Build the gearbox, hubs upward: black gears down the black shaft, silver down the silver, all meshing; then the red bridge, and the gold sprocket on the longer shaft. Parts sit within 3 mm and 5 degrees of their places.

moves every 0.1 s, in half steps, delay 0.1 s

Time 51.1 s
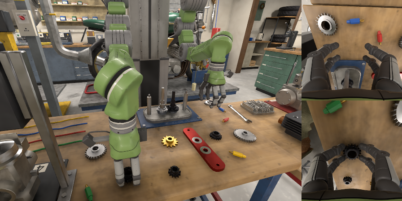C526 R482587321500600500478500597032t519477646i518524647m482527647r482474646e468513397 L567576409500600500524500403063t518539647i518461647m482461647r482539647e553530483

Rr500500501
Ri500494499
Ri500493499
Ri500498499r500502499
Rt500505499i500492498m500492498r500508498
Rt500509497i500485495m500486496r500515495
Rt500512496i500480493m500482494r500519494
Rm500484495r500516495
Rt500512497
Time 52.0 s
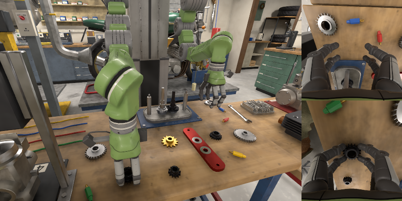C526 R482587321500600500478500597028t519478646i518522646m482522645r482478646e468513397 L567576409500600500524500403063t518539647i518461647m482461647r482539647e553530483

Rm500487497
hold
R499500504
R501490506
R503476509
R509452520t499508497i500486496m500493498r500509498
R518436538
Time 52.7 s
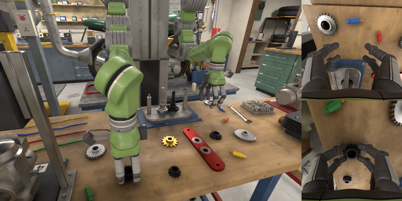C526 R482585322500600500478500597027t519479646i518522646m482522646r482479646e468513398 L567576409500600500524500403063t518539647i518461647m482461647r482539647e553530483

R529438564m500491498
R538448582t499510496i500483494m500489496r500512496
R545454589t499511496i500482494m500488496r500514496
R545456589t500512496i500481494m500487496r500515495
R545460589
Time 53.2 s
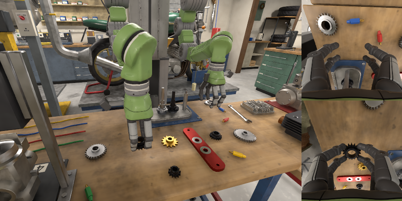C526 R490571338500600499478501597027t519478646i518522646m482522646r482478646e470518413 L567576409500600500524500403063t518539647i518461647m482461647r482539647e553530483

R545460589
R543458589
R545458591
R545460591
R545460591e499474553 Le500502498
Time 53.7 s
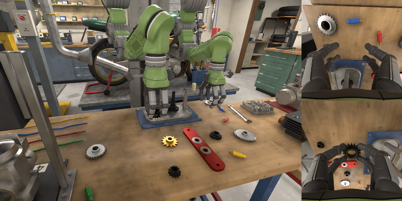C526 R502560362500600499478501597027t519479646i518522647m482522646r482478646e471518430 L567576409500600500524500403063t518539647i518461647m482461647r482539647e553530483

R545458591502498500500e497468550 Le500504498
R545460591e496478546 Le500504498
R544470593
R544480593
R543496587
